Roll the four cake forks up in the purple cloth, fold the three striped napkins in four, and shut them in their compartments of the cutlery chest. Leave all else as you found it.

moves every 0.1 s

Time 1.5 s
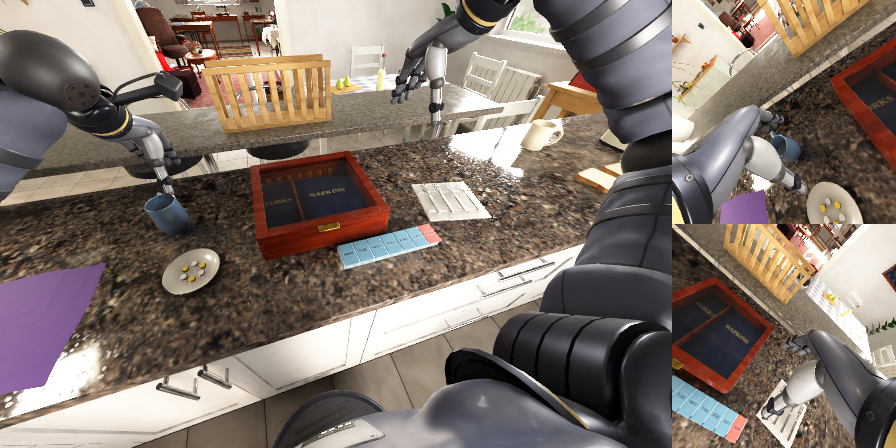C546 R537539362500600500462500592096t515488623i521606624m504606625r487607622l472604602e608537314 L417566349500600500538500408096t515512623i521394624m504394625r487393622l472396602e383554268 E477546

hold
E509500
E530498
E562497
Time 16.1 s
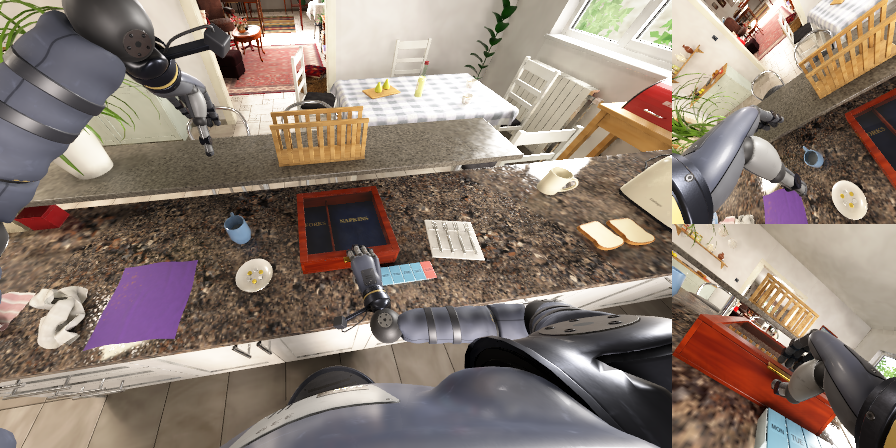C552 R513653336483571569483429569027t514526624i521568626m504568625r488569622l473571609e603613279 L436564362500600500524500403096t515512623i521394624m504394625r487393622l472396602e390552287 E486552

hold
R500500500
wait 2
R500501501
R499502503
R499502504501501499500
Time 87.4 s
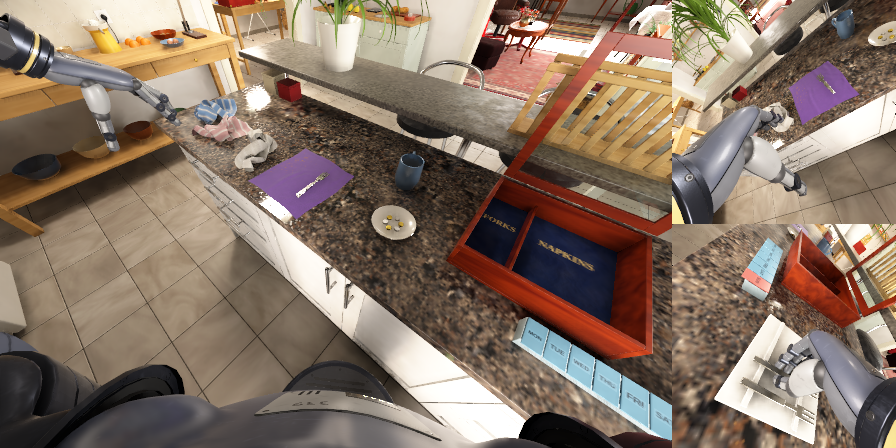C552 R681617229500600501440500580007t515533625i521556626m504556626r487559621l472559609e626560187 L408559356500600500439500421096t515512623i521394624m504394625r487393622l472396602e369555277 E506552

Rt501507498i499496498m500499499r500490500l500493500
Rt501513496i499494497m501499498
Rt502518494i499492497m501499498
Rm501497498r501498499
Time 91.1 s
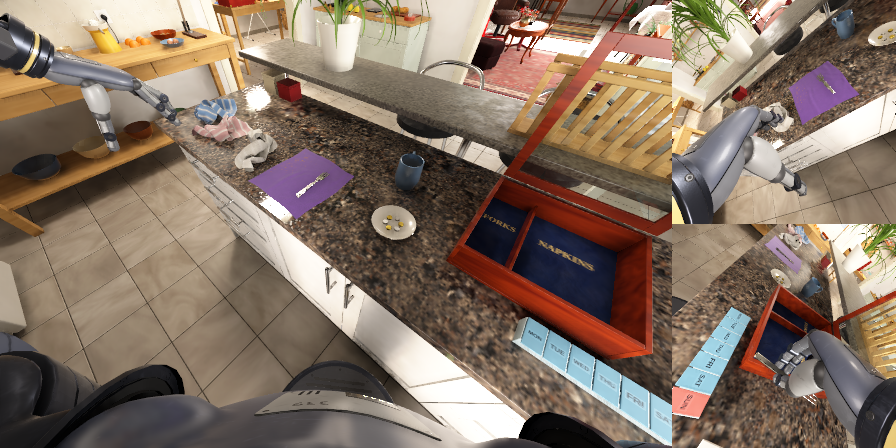C552 R636586272500600499435501576005t516535625i522556626m504555625r487551622l472552609e624552184 L408559356500600500439500421096t515512623i521394624m504394625r487393622l472396602e369555277 E506552

R461499534500498500500
R461498534501498500500
R461498533501498501500
R461499533
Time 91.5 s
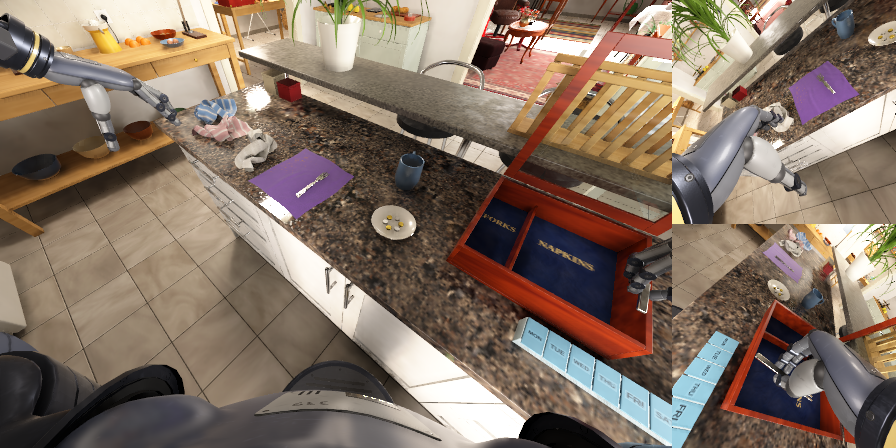C552 R619585287500600500433500574005t515536624i522556626m504556626r487550621l472552609e629550192 L408559356500600500439500421096t515512623i521394624m504394625r487393622l472396602e369555277 E506552

R461499534500498500500m500497498r501499500
R461499534500498500500
R461499533500498500500
R461499533
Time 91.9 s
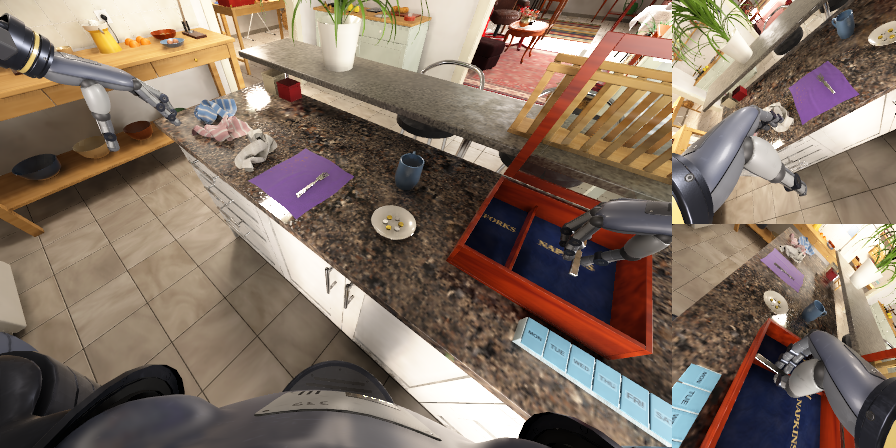C552 R602585301501600499431501573005t514536624i522556626m504557626r488551622l472552609e636550208 L408559356500600500439500421096t515512623i521394624m504394625r487393622l472396602e369555276 E506552

R460499532501498500500t499511496i499492497
R459500531t499509497i499493497m501497499
R458501530501498501500
R457502528500498501500i499494498
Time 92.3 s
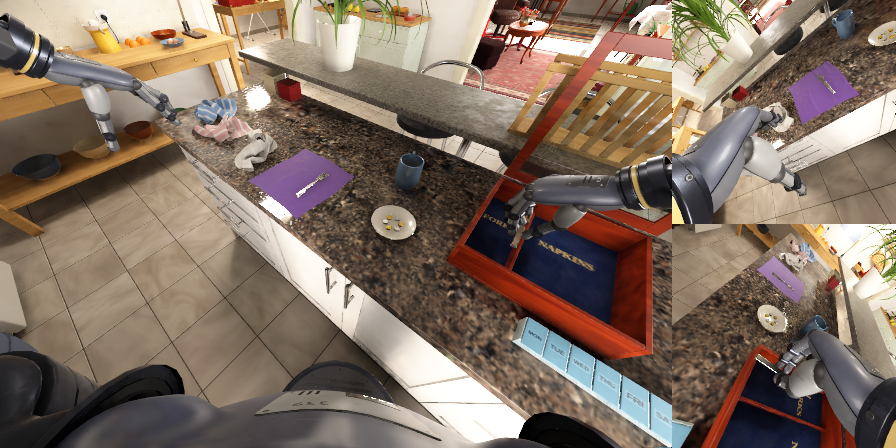C552 R584585315500600500429500571006t514535624i522555625m504557626r488551622l472552609e639552228 L408559356500600500439500421096t515512623i521394624m504394625r487393622l472396602e369555277 E506552

R457503527500498500500
R457503527e495503552
R457503528501499500500e491501551
R456503528501498500500t500511496i499492497r500497499e487500551
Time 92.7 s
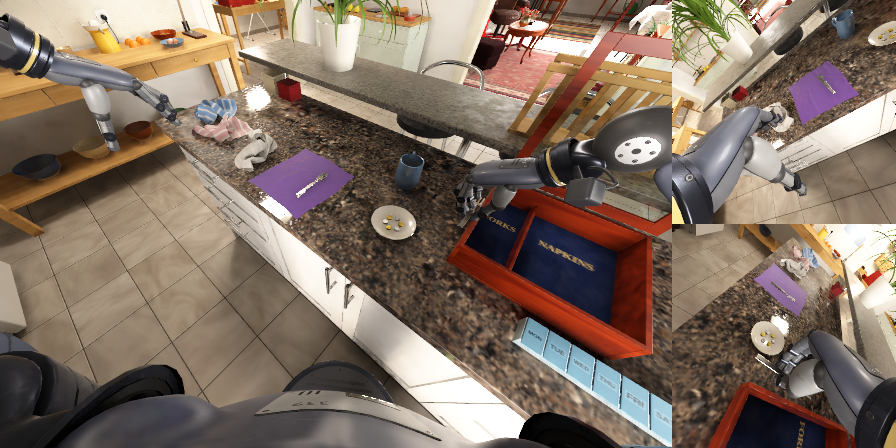C552 R565587327500600500428500569006t514535624i521556626m504557626r488551622l472552609e637553251 L408559356500600500439500421096t515512623i521394624m504394625r487393622l472396602e369555277 E506552

R456503527500498500500t500513496
R457503527500498500500i499491497m500496498
R457503527
R457503527501499500500
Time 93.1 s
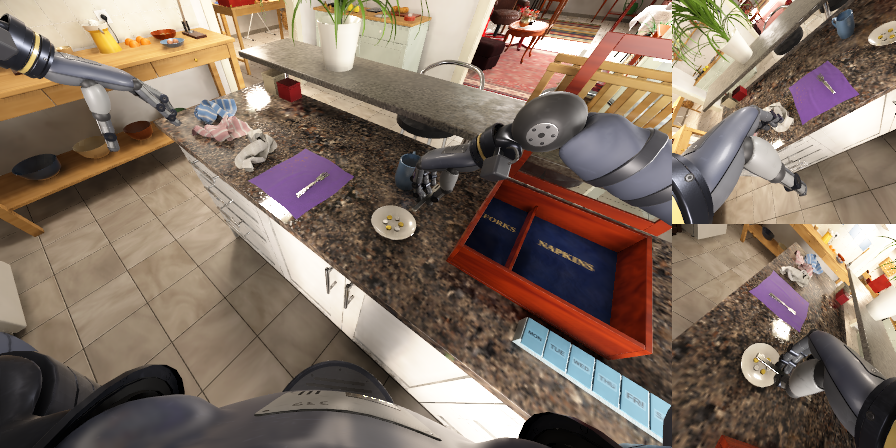C552 R546588339501600499426501567005t514535624i521556626m504556625r487550622l472552609e628554273 L408559356500600500439500421096t515512623i521394624m504394625r487393622l472396602e369555276 E506552

R457503527501498500500e472498541
R457503527
R457502527500498501500
R457503527
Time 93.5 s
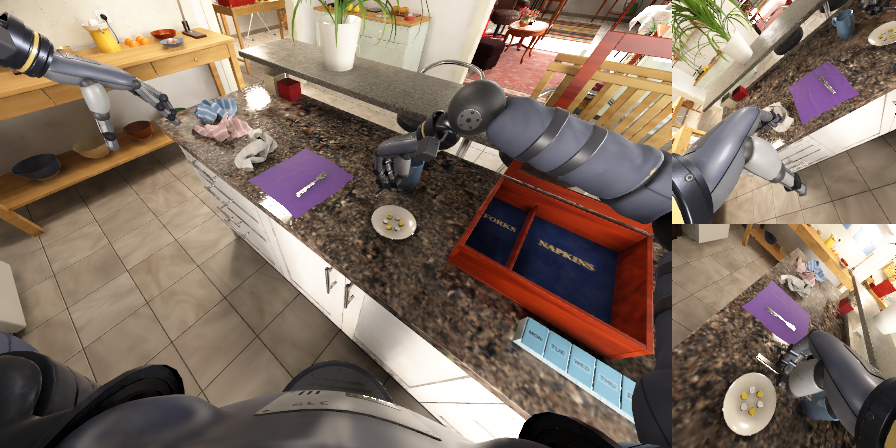C552 R528589351500600499424501565005t514535624i521555626m504556625r487550622l472552609e614554291 L408559356500600500439500421096t515512623i521394624m504394625r487393622l472396602e369555277 E506552

R457503527501498500500
R457503527
R456503527501499500500
R456503527501498500500e456499523
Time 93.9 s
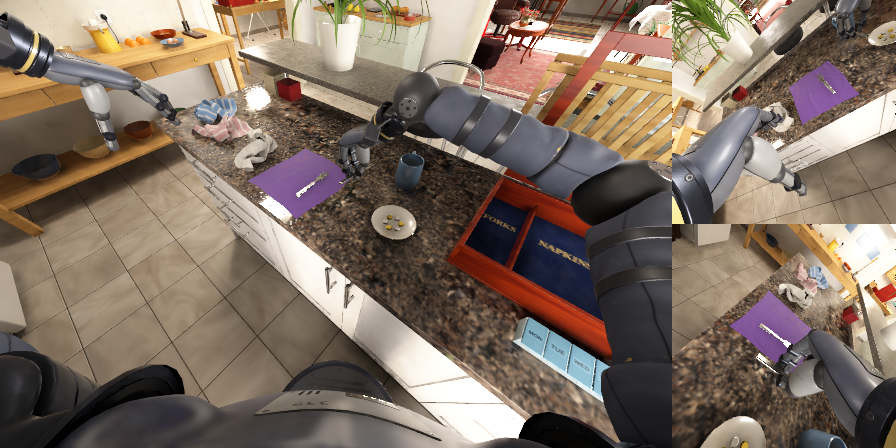C552 R508591363501600499422501563005t514535624i521555626m504556625r487550622l472552609e596554304 L408559356500600500439500421096t515512623i521394624m504394625r487393622l472396602e369555277 E506552

R457504528e453497521
R459507528501499501500t501513496m500497499r501497498e454499517
R460512527500499501500
R462518526
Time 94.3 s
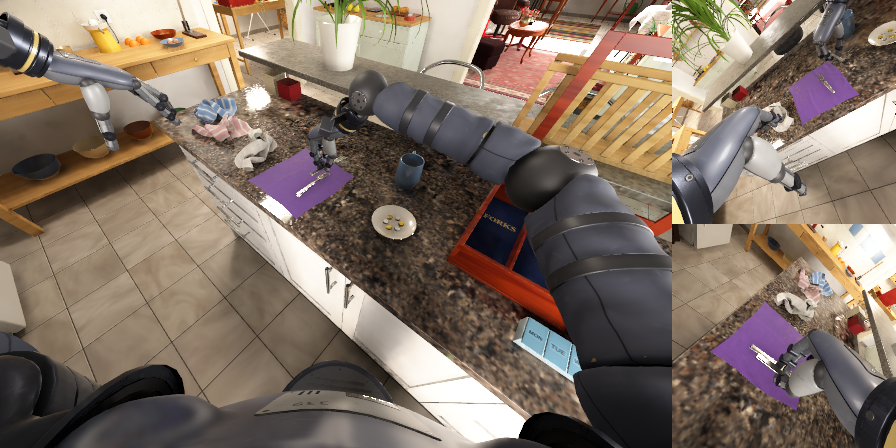C552 R490595375500600499421501561005t515535624i521556626m504556626r488550621l472552609e575554312 L408559356500600500439500421096t515512623i521394624m504394625r487393622l472396602e369555277 E506552

R464525525
R469533523
R475537519
R485534512
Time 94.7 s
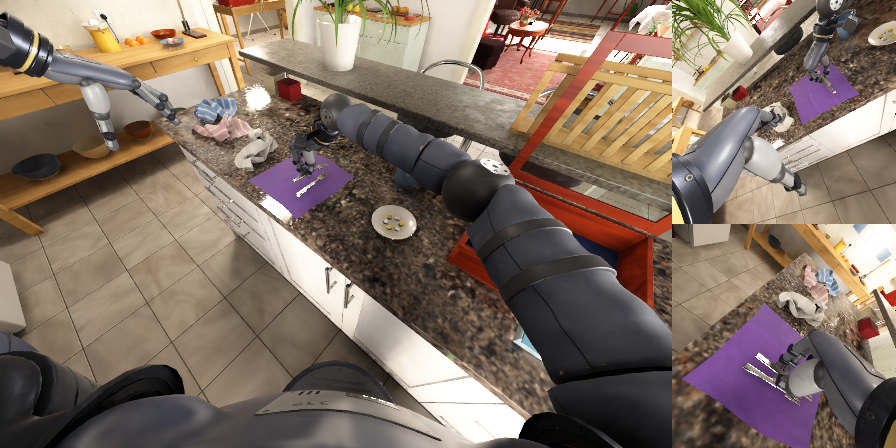C552 R478609384500600499421501561005t515535624i521556626m504556626r488550621l472552609e554561314 L408559356500600500439500421096t515512623i521394624m504394625r487393622l472396602e369555277 E506552

R494527506
R500515502501500500500
Rt499509497i500493497m500498499r500499499
R501500500
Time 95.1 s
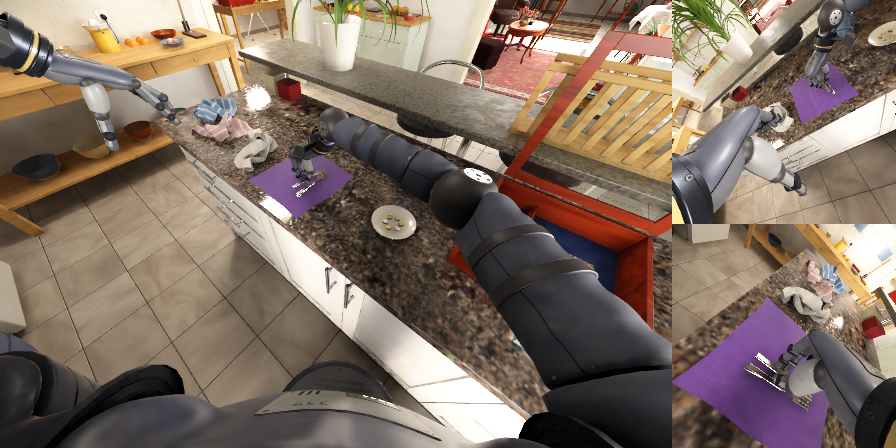C552 R477614385500600499421500561006t515535624i522556626m504556626r488550621l472552609e550565313 L408559356500600500439500421096t515512623i521394624m504394625r487393622l472396602e369555277 E506552

hold
Ri499494498
R500501500
hold
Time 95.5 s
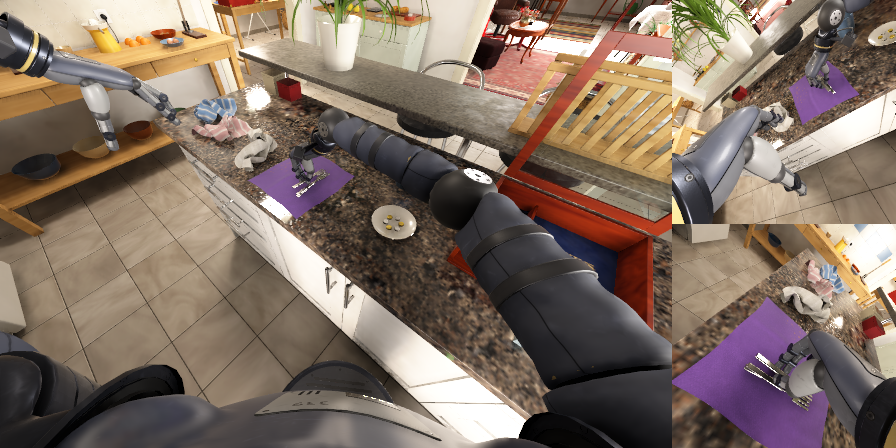C552 R477615385500600500421500561006t515535624i521556626m504556626r487550621l472552609e550565313 L408559356500600500439500421096t515512623i521394624m504394625r487393622l472396602e369555277 E506552

R500502500
R500502500501500500500
R500503500
R501503500
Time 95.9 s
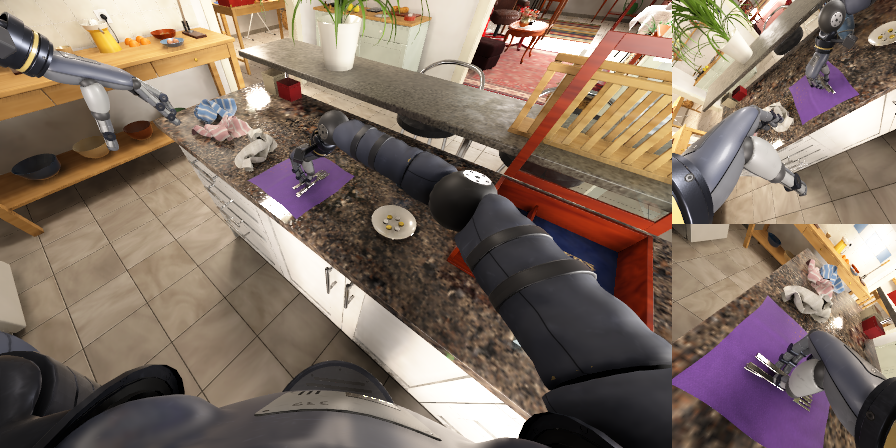C552 R477616385500600500421500561006t515535624i521556626m504556626r487550621l472552609e550565313 L408559356500600500439500421096t515512623i521394624m504394625r487393622l472396602e369555277 E506552

R501502500
R501502499
hold
Rt500510497i499492497
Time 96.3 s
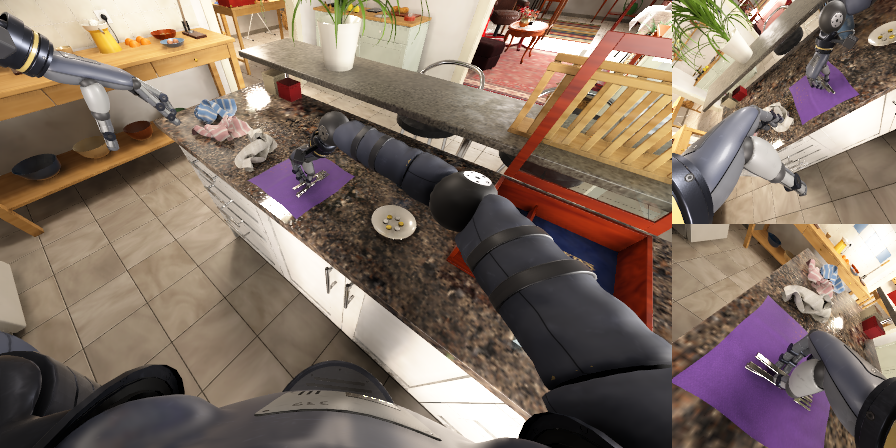C552 R477616385500600501421500561006t515536624i521556626m504556626r487550621l472552609e550566313 L408559356500600500439500421096t515512623i521394624m504394625r487393622l472396602e369555277 E506552

Rt500511497i499491497m500497499
Rt500512496m500496498
R500500500
hold
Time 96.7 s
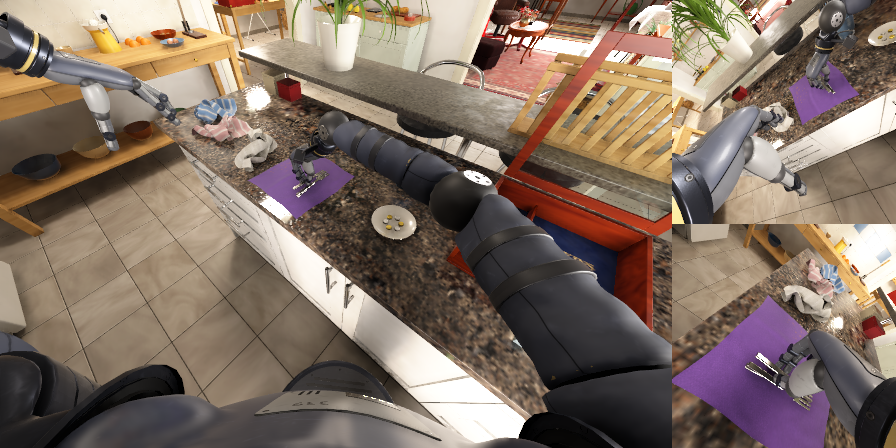C552 R477616385500600500421500561005t515536624i521556626m504556625r487550621l472552609e550566313 L408559356500600500439500421096t515512623i521394624m504394625r487393622l472396602e369555277 E506552

Ri499490496
hold
hold
Rt500508498i500494498m500498499r500499500
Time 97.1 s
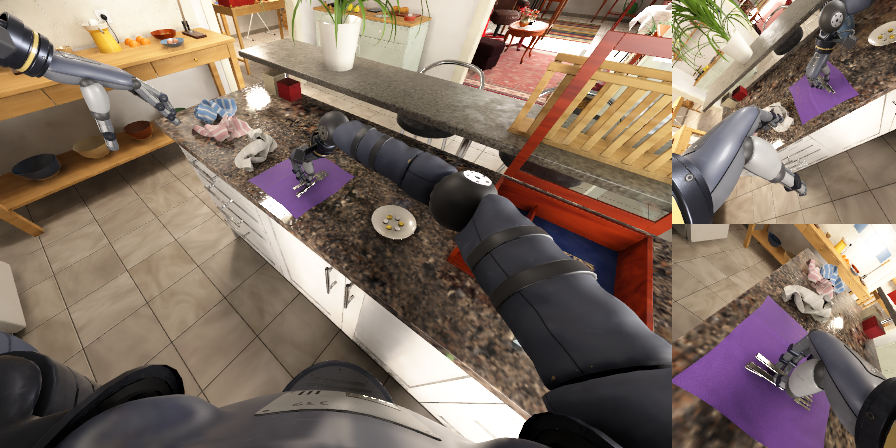C552 R477616385500600500421500561005t515535624i521555626m504556625r487550621l472552609e550566313 L408559356500600500439500421096t515512623i521394624m504394625r487393622l472396602e369555277 E506552

Rt500502500i500499500m500499500r500499500
Rt500499500i500501500m500501500r500501500l500501500
Rt500498500i500502500m500503500r500503500l500503500
Rt500496500i500503500m500504500r500505500l500504500
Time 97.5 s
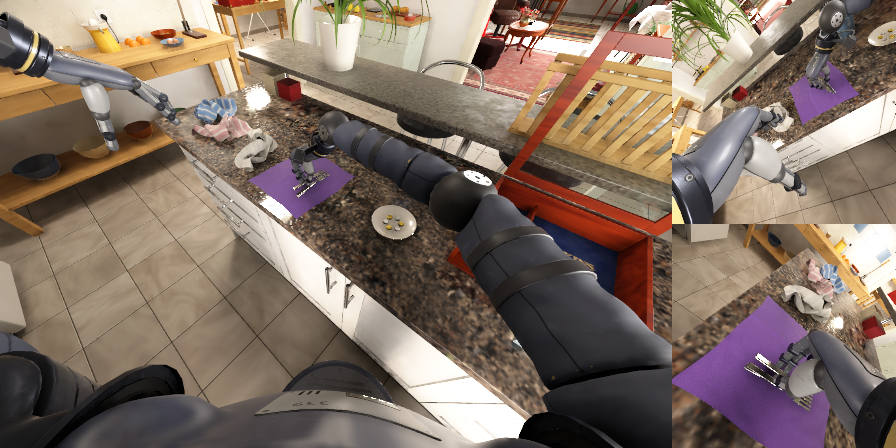C552 R477616385500600500421500561009t515534624i521558626m504558626r487552621l472554609e550566313 L408559356500600500439500421096t515512623i521394624m504394625r487393622l472396602e369555277 E506552

Rt500494500i500507500m500506500r499508501l500506500
Rt500489500i500511500m500509500r500511500l500514500
Rt500489500i500508500r501510500l500513500
Rt500496500r501510500l500510500
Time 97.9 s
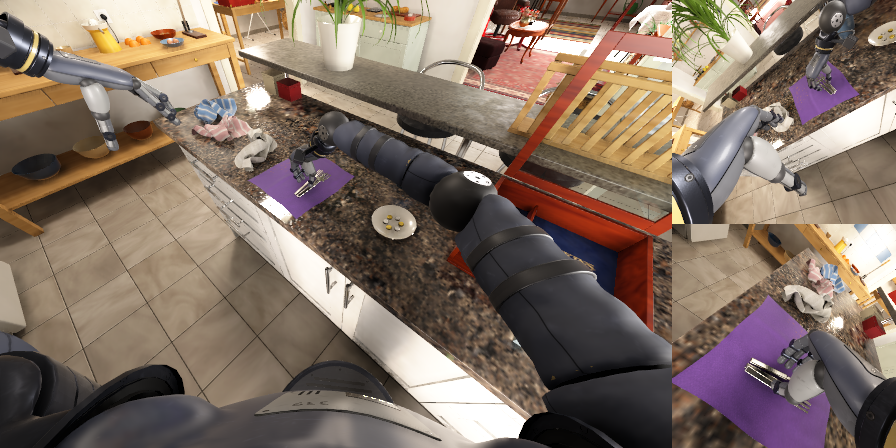C552 R477616385500600500421500561029t515523624i521568626m504567626r488563621l472568609e550566313 L408559356500600500439500421096t515512623i521394624m504394625r487393622l472396602e369555277 E506552

Ri500501499
Rt500503500l500502500
Rt500502500
hold
hold
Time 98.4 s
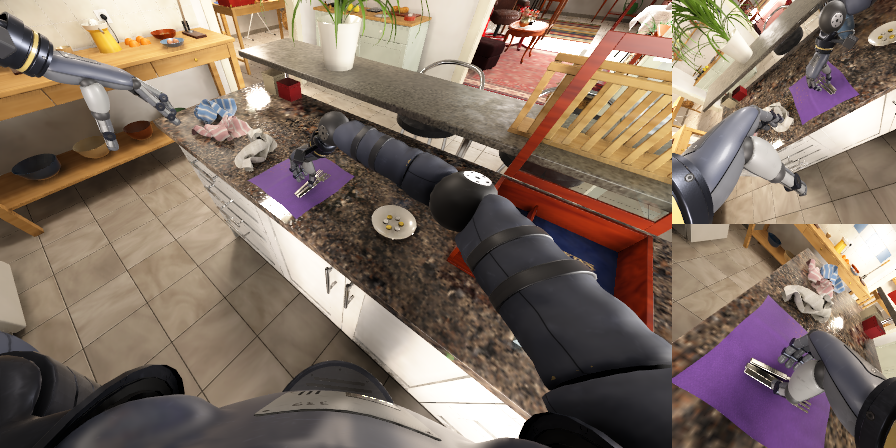C552 R477616385500600500421500561027t515526624i521568625m504568626r488568621l472570609e550566313 L408559356500600500439500421096t515512623i521394624m504394625r487393622l472396602e369555277 E506552

hold
hold
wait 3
R501495500
R502489499e504491502
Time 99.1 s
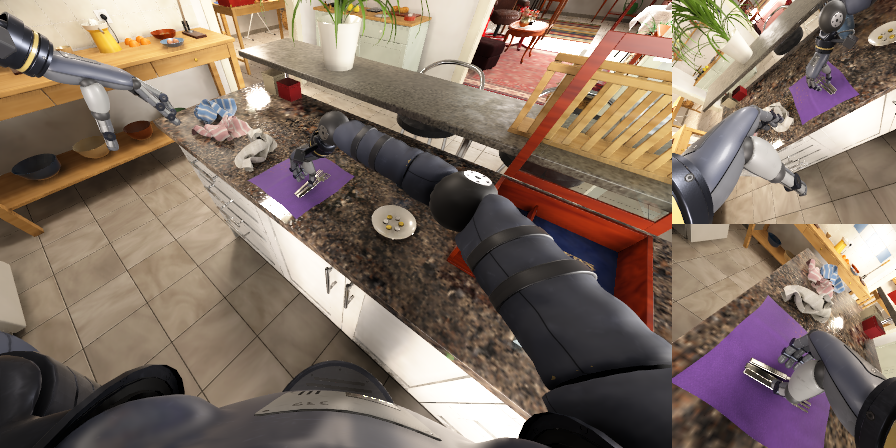C552 R477615385500600500421500561027t515526624i521568625m504568626r488568621l472570609e551565313 L408559356500600500439500421096t515512623i521394624m504394625r487393622l472396602e369555277 E506552

R503481498e507484503
R504476498e509482502
R503473497
R503474497
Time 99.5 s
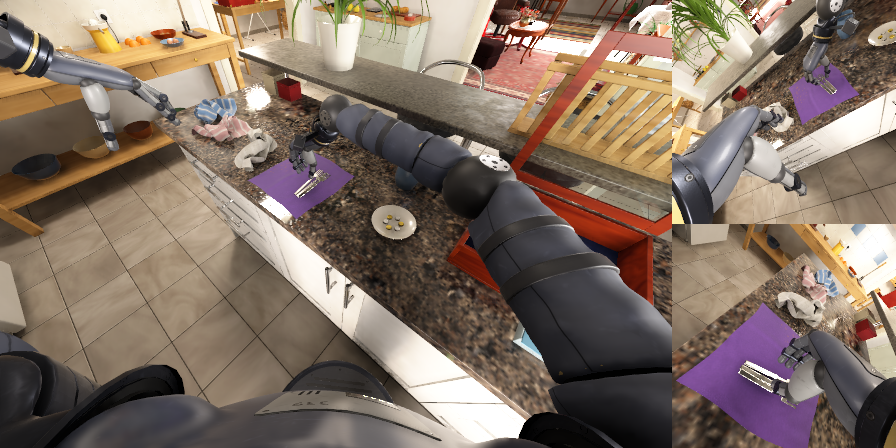C552 R478606384500600501421500561027t515526624i521568625m504568626r488568621l472570609e554558314 L408559356500600500439500421096t515512623i521394624m504394625r487393622l472396602e369555277 E506552

R503479499
R502485499
R501492499
hold
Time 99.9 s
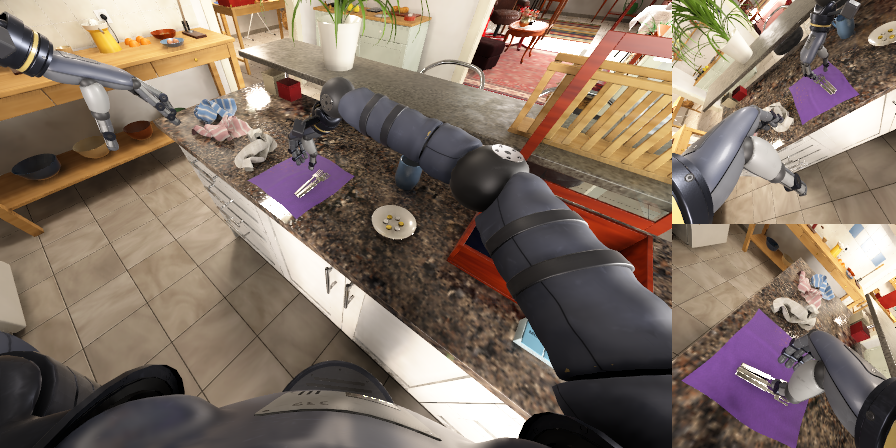C552 R479599384500600501421500561027t515526624i521568625m504568626r488568621l472570609e555555314 L408559356500600500439500421096t515512623i521394624m504394625r487393622l472396602e369555277 E506552

hold
R508495495
R518490488
R530485481
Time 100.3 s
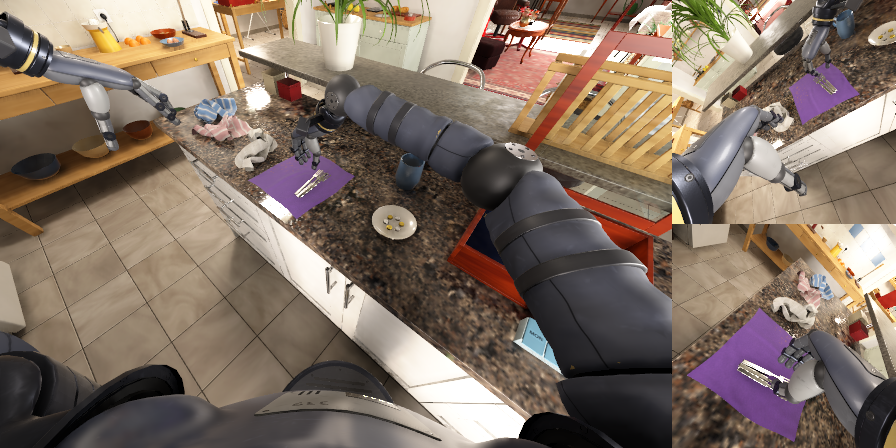C552 R483597381500600501421500561027t515526624i521568625m504568626r488568621l472570609e562554314 L408559356500600500439500421096t515512623i521394624m504394625r487393622l472396602e369555277 E506552

R537482476e551492494
R540480474e551489490
R541482473e549490487
R541486473e547494484
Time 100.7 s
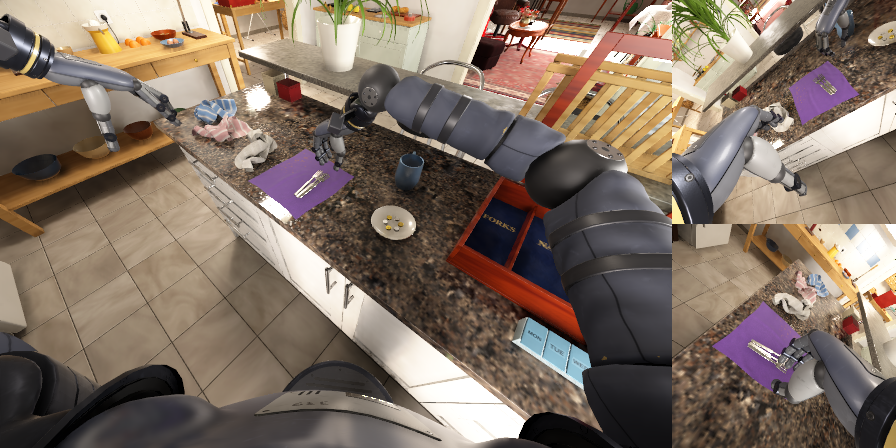C552 R499590371500600501421499561027t515526624i521568625m504568626r488568621l472570609e583551310 L408559356500600500439500421096t515512623i521394624m504394625r487393622l472396602e369555276 E506552

R542490473e547497480
R544494472499501500500e546498477
R544497472499502500500
R544498472499502500500
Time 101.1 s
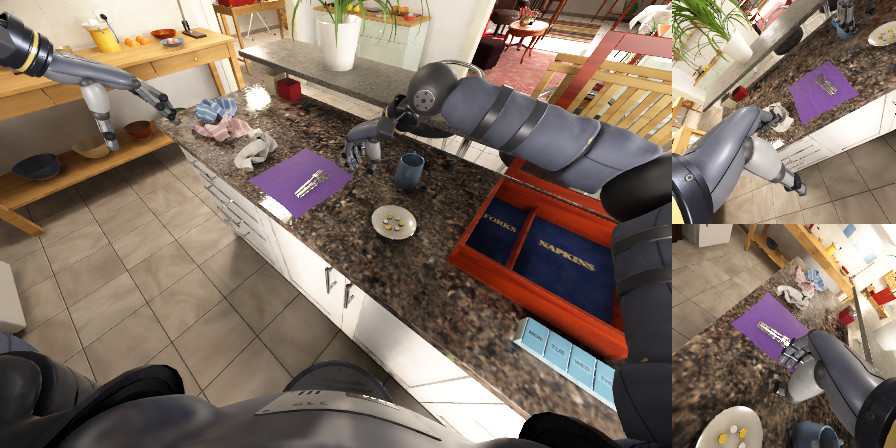C552 R517586359500600501422499563027t515526624i521568625m504568626r488568621l472570609e603550300 L408559356500600500439500421096t515512623i521394624m504394625r487393622l472396602e369555277 E506552

R543499472499502500500
R543499472
R544499472499502500500
R544498472e534499460
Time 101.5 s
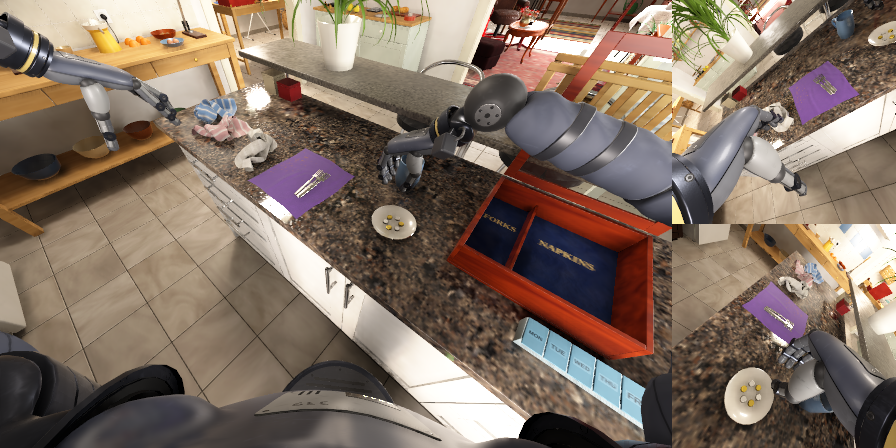C552 R536586346500600501424499565027t515526624i521568625m504568626r488568621l472570609e619551285 L408559356500600500439500421096t515512623i521394624m504394625r487393622l472396602e369555277 E506552

R543499472500501500500e531499458
R543499472500502500500e528501456
R543499472499502500500e525501453
R543498472499502500500
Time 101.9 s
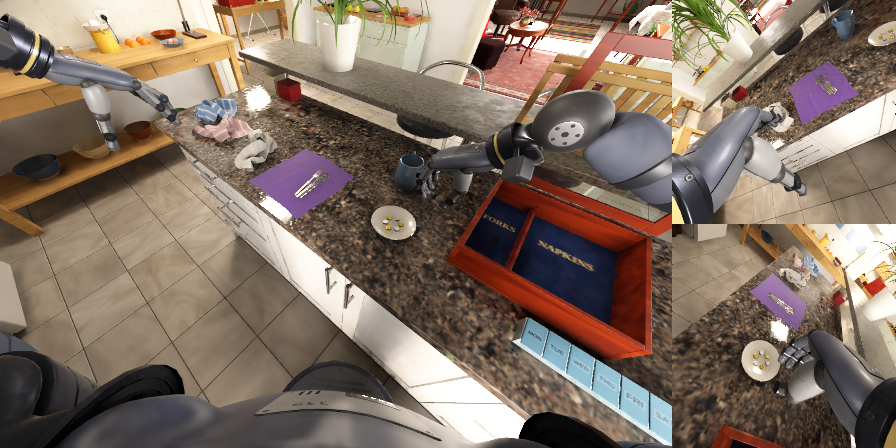C552 R555586334499600501426499567027t515526624i521568625m504568626r488568621l472570609e632552266 L408559356500600500439500421096t515512623i521394624m504394625r487393622l472396602e369555277 E506552

R543498472
R543499473499502499500
R543499473
R543498472500502500500
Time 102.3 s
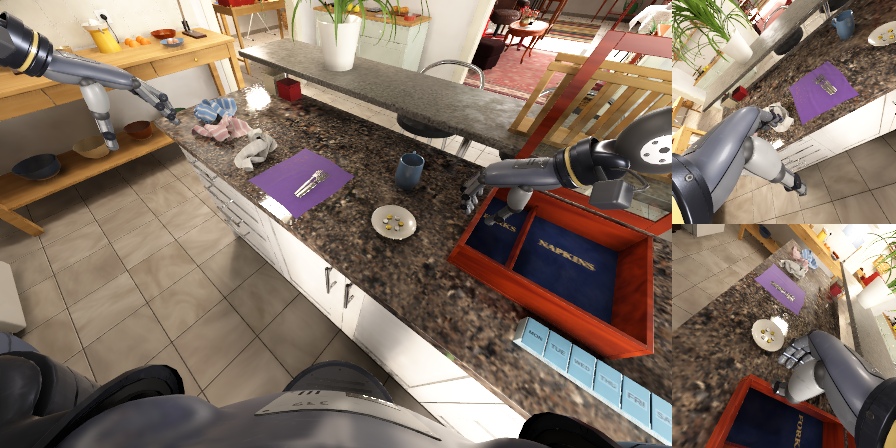C552 R574585322500600500428500569027t515526624i521568625m504568626r488568621l472570609e638552244 L408559356500600500439500421096t515512623i521394624m504394625r487393622l472396602e369555277 E506552

R543499472
R543500471499502500500
R542500471
R540500469500502500500
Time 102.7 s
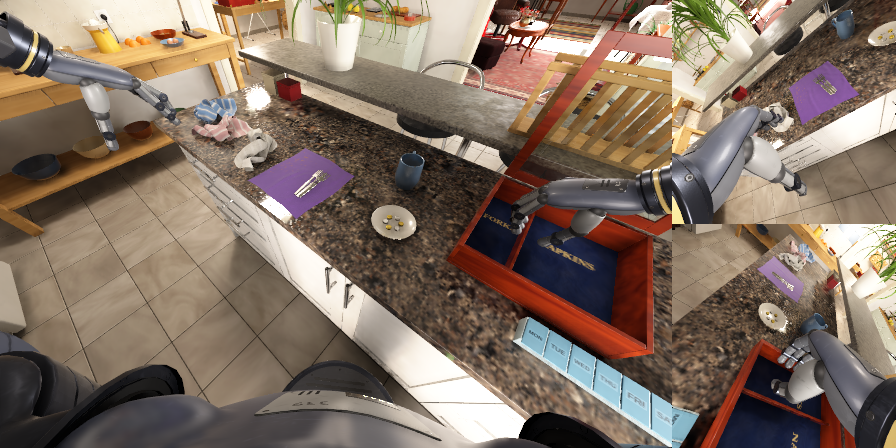C552 R592584309499600500430499571027t515526624i521568625m504568626r488568621l472570609e638551221 L408559356500600500439500421096t515512623i521394624m504394625r487393622l472396602e369555277 E506552

R539501467
R538502465499501499500e489502457
R537502465499502499500e488504461
R537502465e486505462
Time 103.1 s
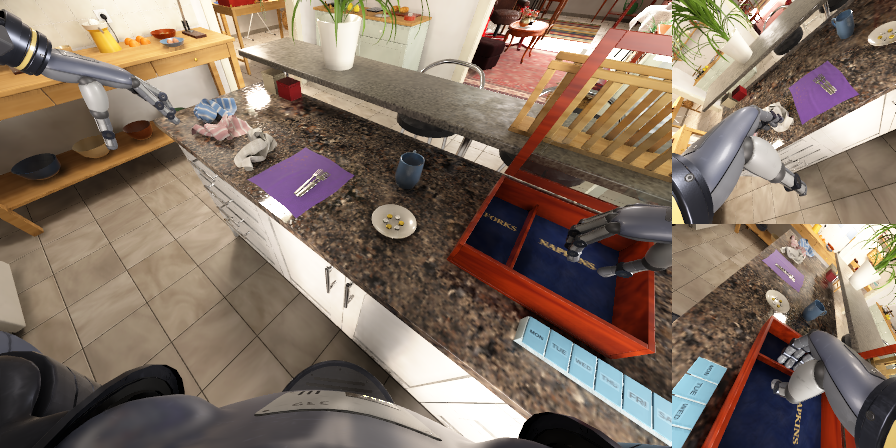C552 R609585294500600500431500573027t515526624i521568625m504568626r488568621l472570609e633551202 L408559356500600500439500421096t515512623i521394624m504394625r487393622l472396602e369555277 E506552

R537502465500502500500
R537503464
R536502465499502500500
R536502465
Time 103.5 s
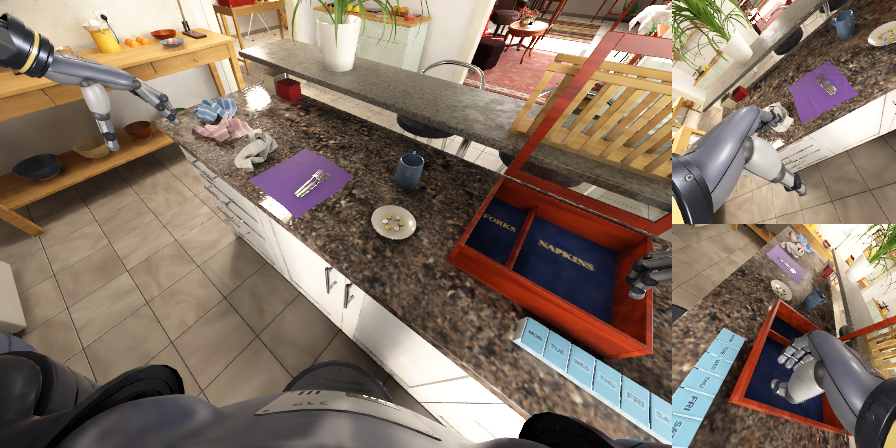C552 R625586279500600500433499575027t515526624i521568625m504568626r488568621l472570609e626553188 L408559356500600500439500421096t515512623i521394624m504394625r487393622l472396602e369555277 E506552

R537502465500501500500
R537502465500502500500
R537502464
R537502464499502499500
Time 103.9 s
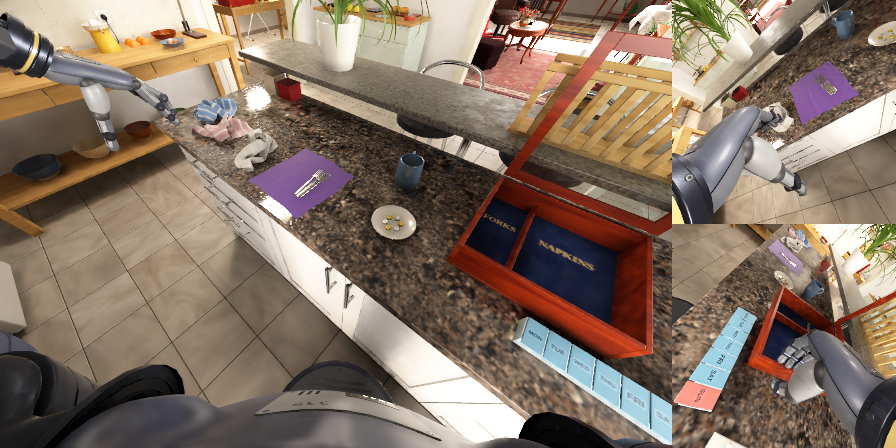C552 R641587263499600501435499576027t515526624i521568625m504568626r488568621l472570609e621554180 L408559356500600500439500421096t515512623i521394624m504394625r487393622l472396602e369555277 E506552

R537502465
R537502465500502500500e497502496
R537502465500502500500e499502499
R537502465e501502502
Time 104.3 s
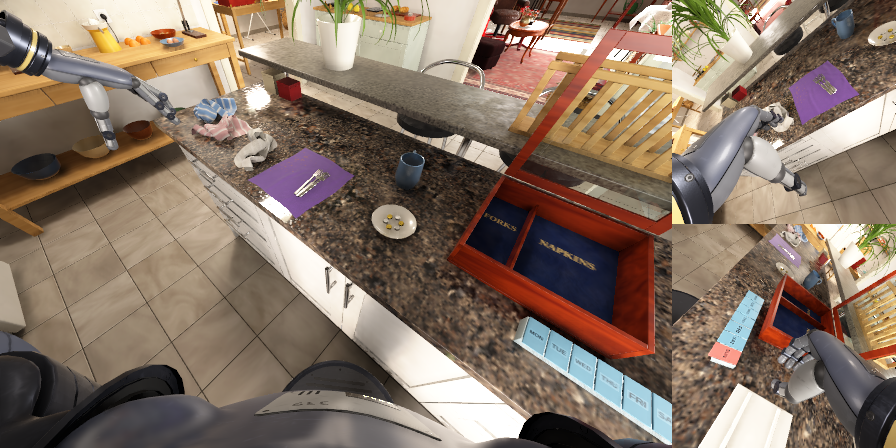C552 R657587247499600501438499578027t515526624i521568625m504568626r488568621l472570609e619554178 L408559356500600500439500421096t515512623i521394624m504394625r487393622l472396602e369555277 E506552

R537502465499501499500
R537504465499502499500
R537507466
R536514469499501500500
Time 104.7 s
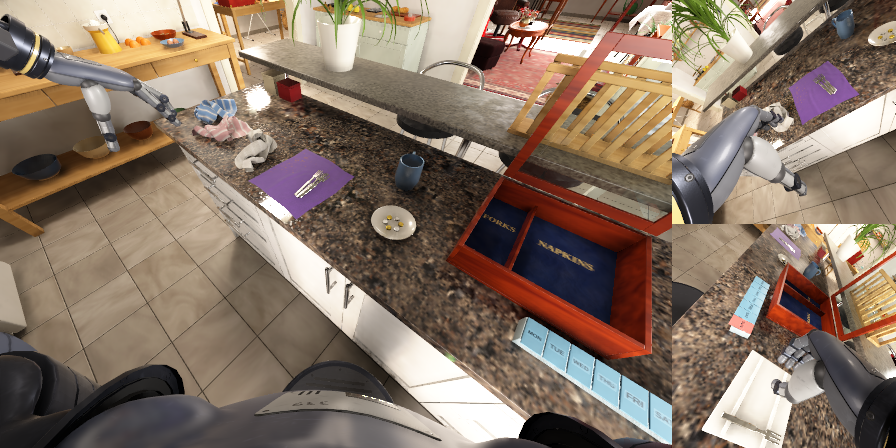C552 R673590232500600501439499579027t515526624i521568625m504568626r488568621l472570609e622554181 L408559356500600500439500421096t515512623i521394624m504394625r487393622l472396602e369555277 E506552

R534523473
R529533479
R523540485
R514536491
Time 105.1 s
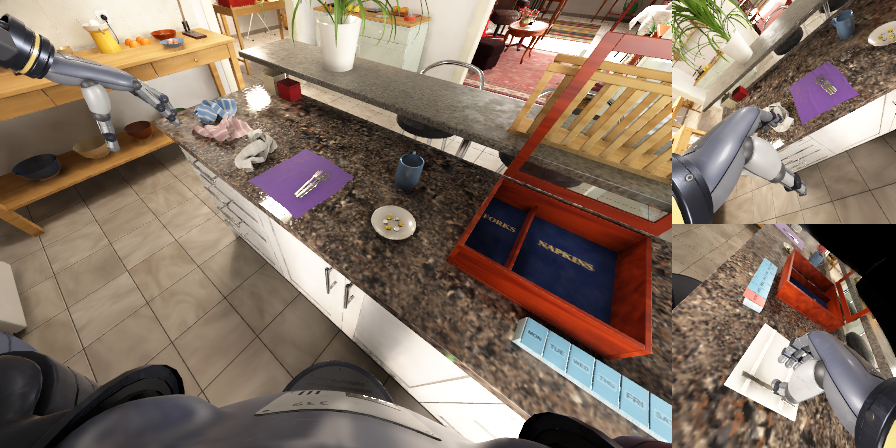C552 R685603222499600500440499580027t515526624i521568625m504568626r488568621l472570609e628556190 L408559356500600500439500421096t515512623i521394624m504394625r487393622l472396602e369555277 E506552

R506527496
R502514499
hold
R500500500
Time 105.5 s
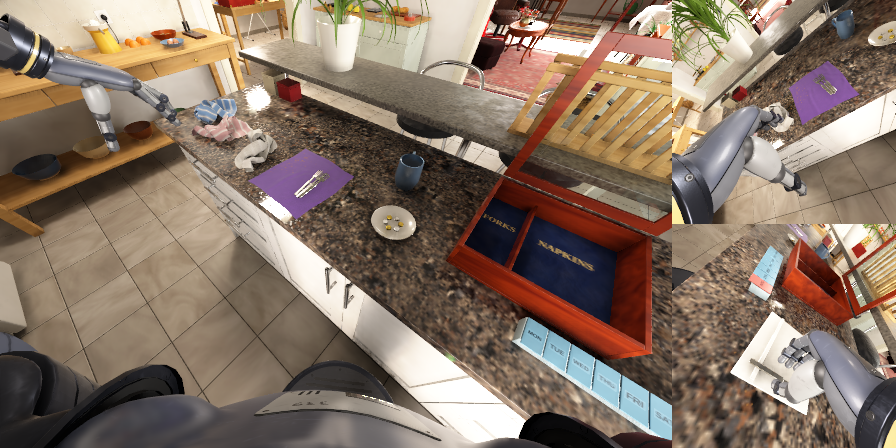C552 R687611221499600500439500580027t515526624i521568625m504568626r488568621l472570609e629559192 L408559356500600500439500421096t515512623i521394624m504394625r487393622l472396602e369555277 E506552

hold
R500501500
R500502500
R500504500
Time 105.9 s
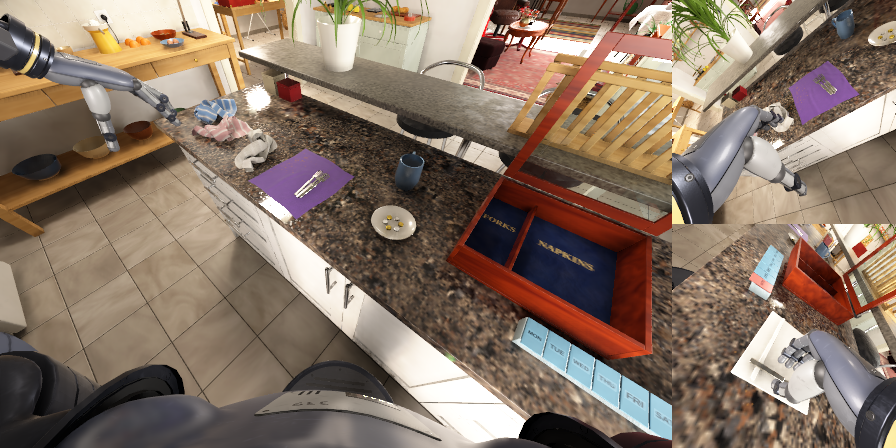C552 R687612221499600500440500580027t515526624i521568625m504568626r488568621l472570609e629559192 L408559356500600500439500421096t515512623i521394624m504394625r487393622l472396602e369555277 E506552

R500507500500501499500
R500509501
R500510500
R500510500
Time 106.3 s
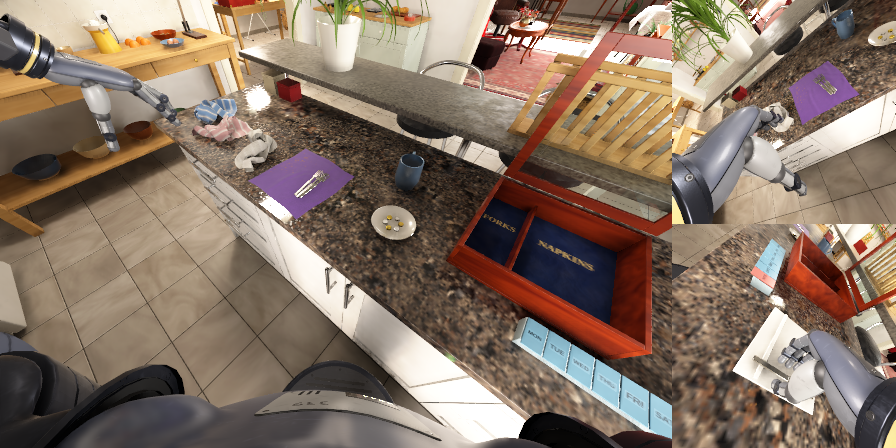C552 R687616221500600500440500580027t515526624i521568625m504568626r488568621l472570609e628560192 L408559356500600500439500421096t515512623i521394624m504394625r487393622l472396602e369555277 E506552

R500508500
R500506500
hold
hold
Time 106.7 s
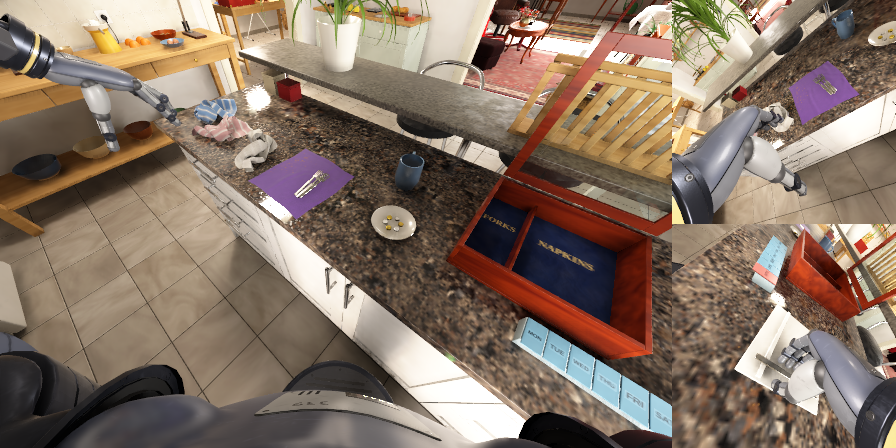C552 R687618221500600500440500580027t515526624i521568625m504568626r488568621l472570609e629562192 L408559356500600500439500421096t515512623i521394624m504394625r487393622l472396602e369555277 E506552

hold
Rt500505500i500496500m500495500r500495500l500495500
hold
Rt500505500m500494500l500495500
Rt500504500i500496500m500494500r500495500l501495500
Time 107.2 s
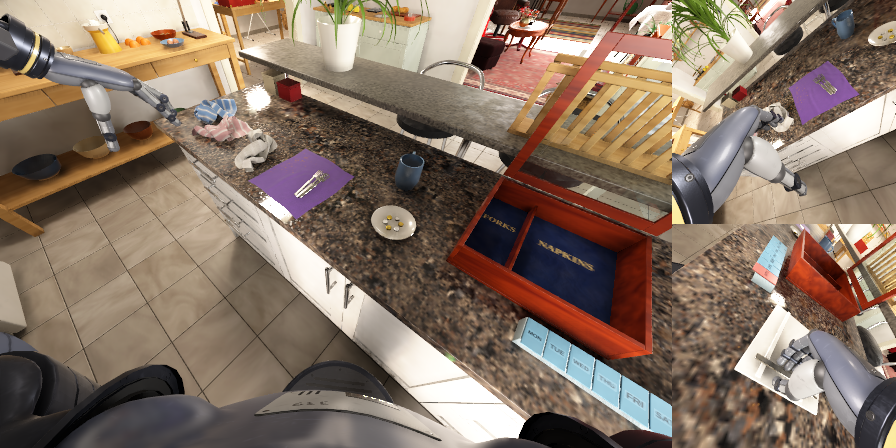C552 R687618221500600500440500580017t515531624i521564625m504562626r488563621l472565609e628562192 L408559356500600500439500421096t515512623i521394624m504394625r487393622l472396602e369555277 E506552

Rt500504500i500496500m500494500r500495500l501495500
Rt500504500i500496500m500494500l500495500
Rt500504500i500496500m500494499r500495500l500495500
Rt500504500i500496500m500494499r500495500l500495500
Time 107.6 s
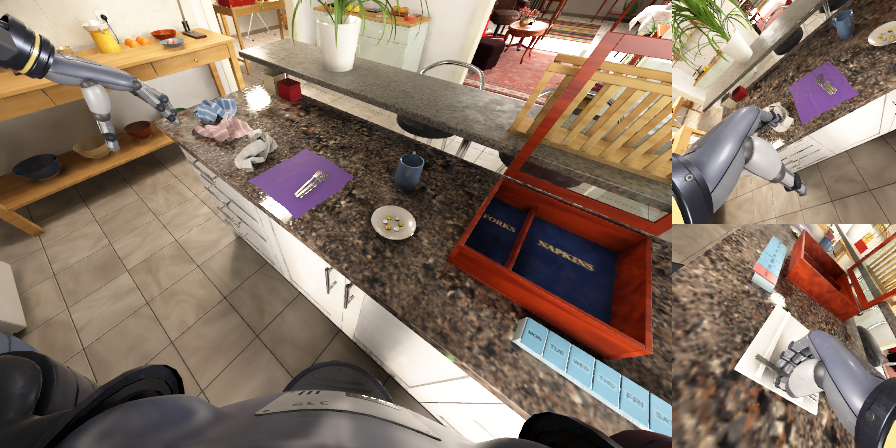C552 R687618221500600500440500580008t515534625i521559625m504556626r488558622l472559609e629562192 L408559356500600500439500421096t515512623i521394624m504394625r487393622l472396602e369555276 E506552

Rt500500499i500496500m500499499r500495500l500495500
Rt500499499i500496500r500495500l500495500
Rt500504499i500499500m500498499r500496500l500496500
Rt500511498i500498499m501496499
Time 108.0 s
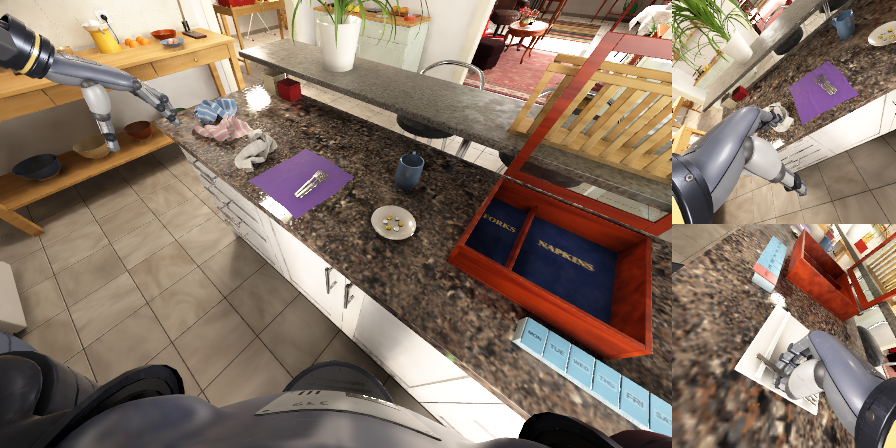C552 R687618221500600500440500580007t515533624i521557626m504555625r488552622l472553609e628562192 L408559356500600500439500421096t515512623i521394624m504394625r487393622l472396602e369555277 E506552

Rt501517496i500496498m501495499
Rt501517494i499494497r500498499
Rt501515495i499492497m500494498
Rm500494497r500497499
